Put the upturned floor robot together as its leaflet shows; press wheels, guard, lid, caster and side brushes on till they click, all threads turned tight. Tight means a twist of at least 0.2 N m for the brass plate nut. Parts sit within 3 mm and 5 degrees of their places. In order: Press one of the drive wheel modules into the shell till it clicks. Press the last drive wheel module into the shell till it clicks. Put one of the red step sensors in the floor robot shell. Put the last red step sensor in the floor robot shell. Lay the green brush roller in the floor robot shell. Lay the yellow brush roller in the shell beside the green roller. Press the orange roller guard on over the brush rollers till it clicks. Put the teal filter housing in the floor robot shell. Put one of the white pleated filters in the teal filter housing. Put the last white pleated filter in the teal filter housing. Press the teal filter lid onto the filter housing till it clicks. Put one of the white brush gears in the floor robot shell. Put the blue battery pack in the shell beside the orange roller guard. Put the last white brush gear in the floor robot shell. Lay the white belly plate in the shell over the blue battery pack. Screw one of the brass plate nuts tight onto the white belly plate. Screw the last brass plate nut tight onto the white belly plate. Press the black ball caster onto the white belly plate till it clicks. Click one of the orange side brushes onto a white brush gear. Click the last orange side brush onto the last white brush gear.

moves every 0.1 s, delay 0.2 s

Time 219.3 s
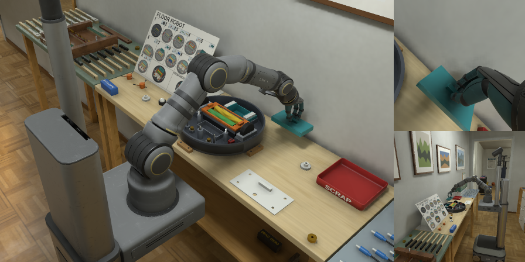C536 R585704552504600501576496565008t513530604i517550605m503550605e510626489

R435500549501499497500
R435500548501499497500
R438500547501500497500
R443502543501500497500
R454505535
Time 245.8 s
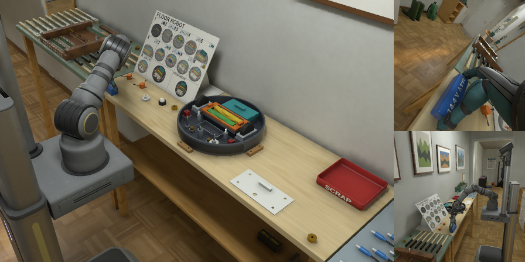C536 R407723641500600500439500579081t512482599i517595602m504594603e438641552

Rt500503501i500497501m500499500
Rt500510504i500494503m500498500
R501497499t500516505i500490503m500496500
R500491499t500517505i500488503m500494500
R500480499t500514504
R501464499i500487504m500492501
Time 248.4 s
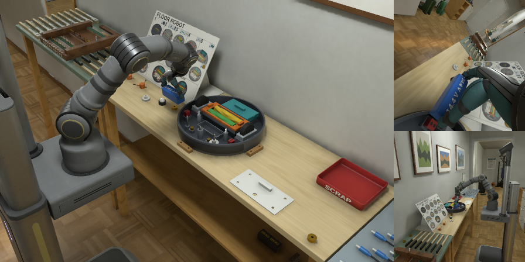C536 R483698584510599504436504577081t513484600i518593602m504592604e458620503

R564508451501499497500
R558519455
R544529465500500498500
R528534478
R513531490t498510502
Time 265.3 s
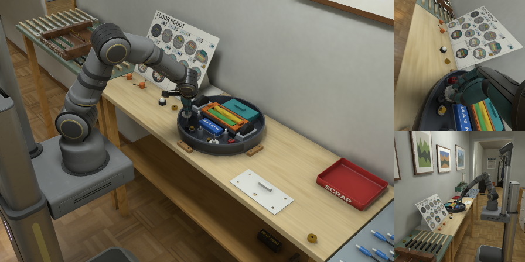C536 R494706565500600500507500600008t513529604i520550605m506549605e446612500

R501507500
R500508500
R500508500
R500508500
R500508500
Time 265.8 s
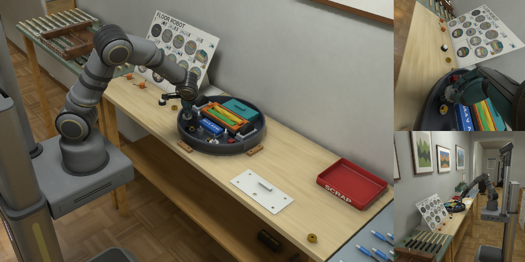C536 R494709565501600500507500600008t513529604i520550605m506549605e448612500

R500508500
R500508500
R500508500
R500508500
R500508500
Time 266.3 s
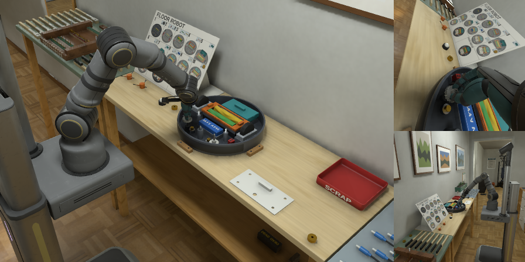C536 R494712565501600500507500600008t513529604i520549605m506549605e450614500

R500508500
R500508500
R500508500
R500508500
R500508500
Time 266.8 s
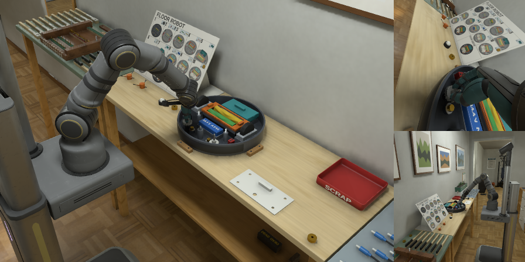C536 R494715565501600500507500600008t513529604i520549605m506549605e452615499

R500507500
R500506500
hold
hold
hold
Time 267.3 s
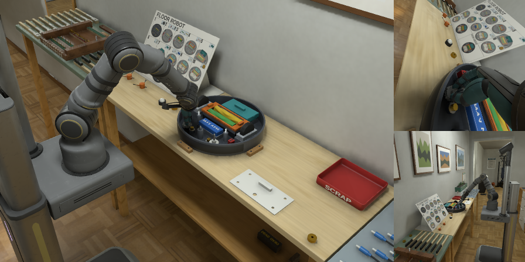C536 R494718565501600500507500600008t513529604i520549605m506549605e454617499

Rt500507498i500497499m499495498
R500500500t500502500i500499500m500499500
Rt500499500i500501500m500501500
R501499500t500498500i500502500m500502500
R501495500t500498500i500503500m500502500
R501487500t500498500i500503500m500503500
R502474498500501500500t500495500i500506500m500506500
R505463493500502500500m500505500
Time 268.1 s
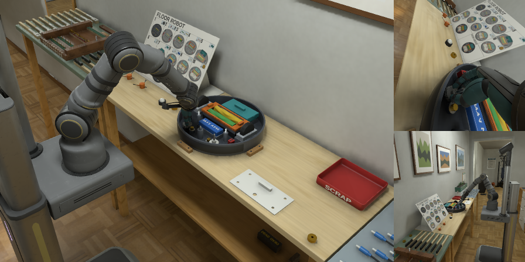C536 R494717565501600500507500600013t513526605i520552605m505552605e454617499

R517459479500506500500
R529463464500510501500
R541474450500515501500
R548485442500517501500
R551494438500518500500
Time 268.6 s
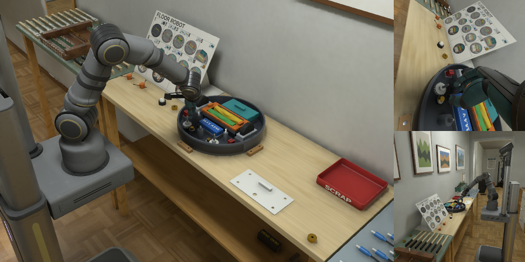C536 R500704558501600500514500599023t513522605i520557605m505557605e446611498

R552498436500519500500
R552500435500519500500
R552500435499519500500
R552500435499519500500
R552500436499519500500
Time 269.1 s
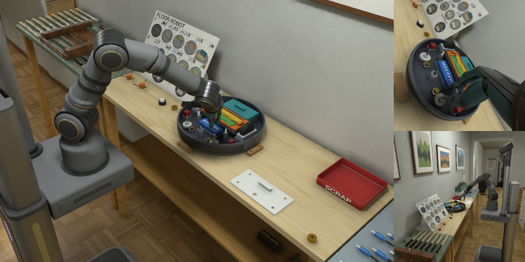C536 R519702534500600501538499593023t513522605i520557605m505557605e448613493

R551500436500519500500
R551500436500519500500
R551501436500519500500
R551504437499518499500
R547512441499517499500
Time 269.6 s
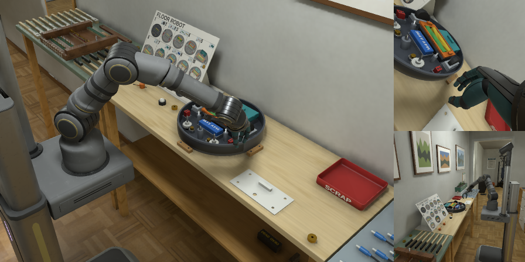C536 R540702509499600500560500580023t513522605i520557605m505557605e456619487

R541521449499515499500
R528528465500511499500
R516530481
R507524493
R502516498
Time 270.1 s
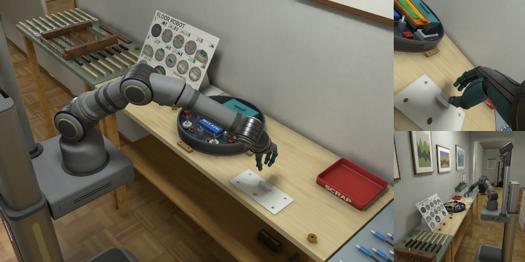C536 R556708489499600500575500566023t513522605i520557605m505557605e466631482

R501509500
hold
hold
hold
hold
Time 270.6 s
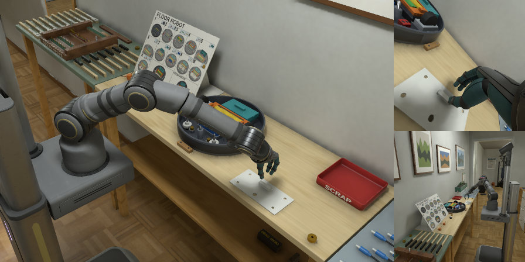C536 R557714488500600500576500565023t513522605i520557605m505557605e468635480

R500504500i500499500
R500509500
R501519499
R501526499
R501527499
R501524499
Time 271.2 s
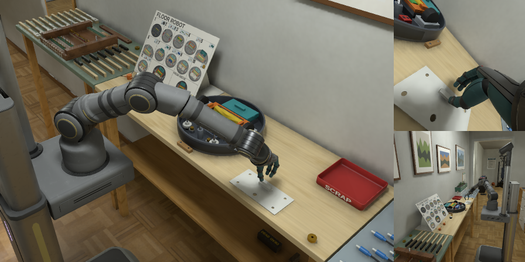C536 R557717488500600500576500565023t512522605i520556605m505557605e469636480

R501516500
R500510500
hold
hold
hold
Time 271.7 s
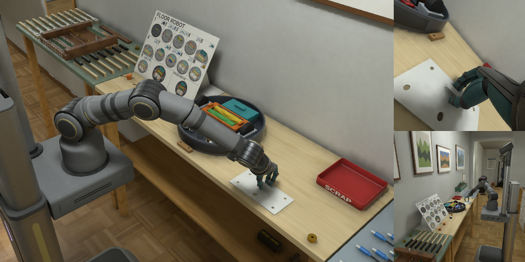C536 R557725487500600500576500565023t512522605i520556605m505557605e471641478

hold
R500501501t500506500i500495500m500495500
hold
R501501500t500506500i500495500m500495500
Rt500505500i500494500m500495500
R500500500t500505500i500494500m500495500
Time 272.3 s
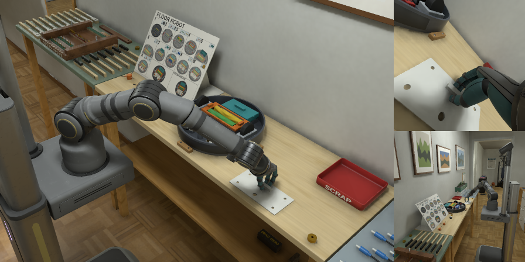C536 R557725487500600500576500565014t513526605i520553606m505553605e471641478

Rt500505500i500497500m500494500
Rt500505499i499497499m500498499
Rt501511496i498495498m499496498
Rt502517493i498492497m499494496
Rt502517493i498492497m499493496
R501499500t502518493i498490496m500491496
R501494500
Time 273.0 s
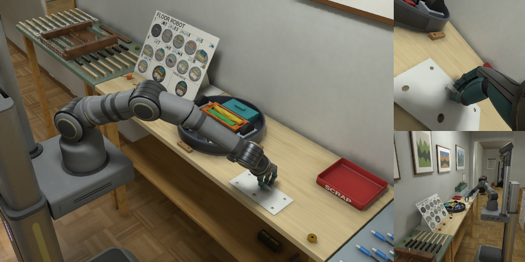C536 R557726487500600500576500565007t513530604i520549606m505549605e471641478

R500485500
R500469501
R498455505
R491444518
R481443533
R470456551500500501500
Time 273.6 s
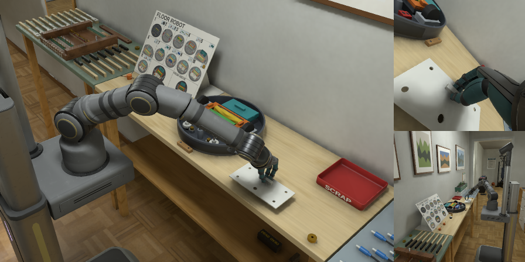C536 R557716488501600500576499565007t512530605i520549605m506549605e470638479

R463473564
R458487572
R456495575
R455498576
R455499576
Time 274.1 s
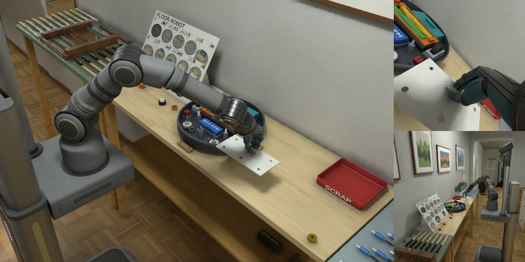C536 R545703509500600500576500565007t512530605i520549605m506549605e459621488

R456500576
R456500576
R457501574
R459501570
R466504558
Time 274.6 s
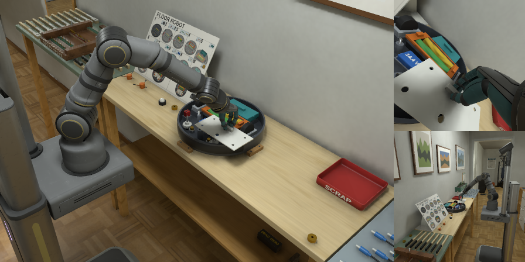C536 R528702539500600500576500565007t512530605i520549605m506549605e448613498

R474507544
R484509527
R492508514
hold
R500503501
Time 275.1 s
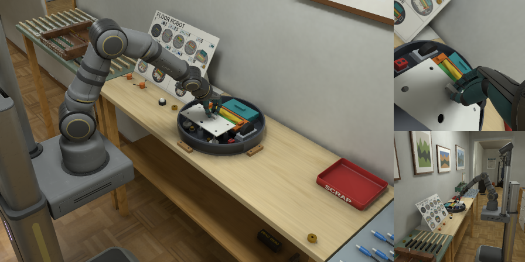C536 R516705558500600500576500565007t512530605i520549605m506549605e443611507

hold
hold
Ri499491497
hold
R500499500500501500500
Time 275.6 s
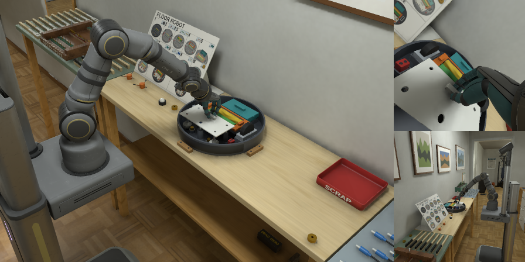C536 R516706559500600500576500565007t512530605i520549605m506549605e444611508

hold
hold
hold
R500500500
R500502501499502500500
R500504502499504500500
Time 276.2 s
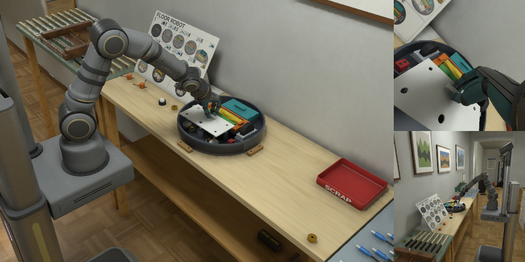C536 R516706559500600500576500565007t512530605i521548606m506549605e444611508

R501506502499505500500
R501507501500503500500
R500507500
R500507500
R500507500
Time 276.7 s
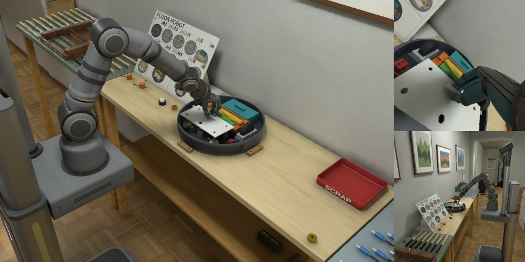C536 R516707559500600499579500561007t512530605i521548606m506549605e444612511

R500508500
R501508500
R501508500
R501508500
R500507500
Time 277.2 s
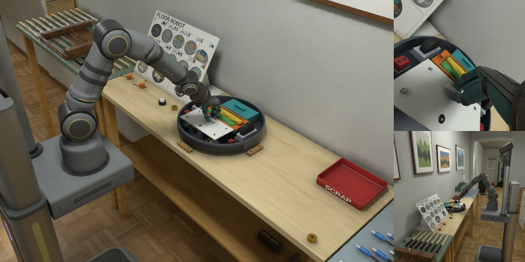C536 R516711559500600500579500561007t512530605i521548606m506549605e446613510

R500505500
Rt503518493i498492497
hold
hold
Rt502509497i499496499m499495498
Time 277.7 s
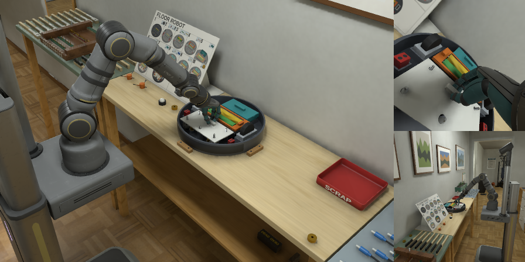C536 R516713559500600500579500561007t513530605i521548606m506549605e447614510

Rt499500500i500500501m500499500
R501500500t500499500i500501500m500501500
R500499500t500499500i500502500m500502500
R500494500t500499499i500503499m500502499
R499487501t500498500i500503500m500503500
R490478508500495500500t500492500i500509500m500508500
R478473517500490500500t500488500i499512500m500512500
R460477531500482500500t500490500
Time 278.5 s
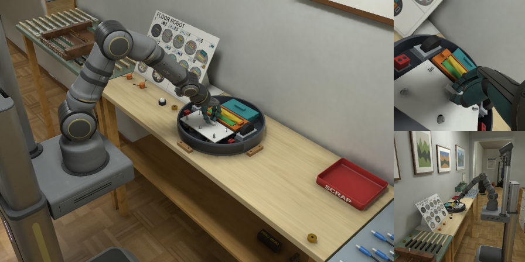C536 R515711559500600500579500561014t512526605i521552606m506553605e446613510

R446484542500475500500m499505500
R437493549500471500500
R433497552500469500500
R432499553500468500500
R431499553500468501500t501500500
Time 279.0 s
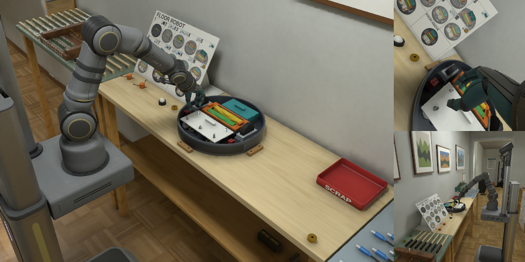C536 R498704573501600500559500580035t512515605i520563606m505563605e439609509

R431500553500468501500
R431501553500468501500
R434507551501469501500
R439514547501472501500
R456522534501480501500
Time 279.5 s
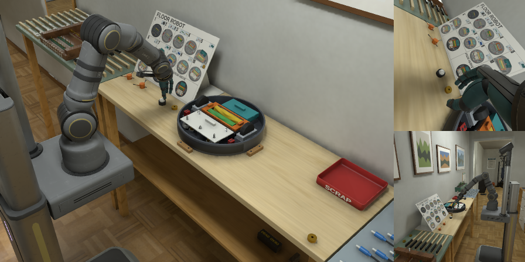C536 R471704594501600499520501598035t513515605i520563606m505563606e438610512

R473527521501488501500
R488524509
R496518503
hold
R501504500500500500500
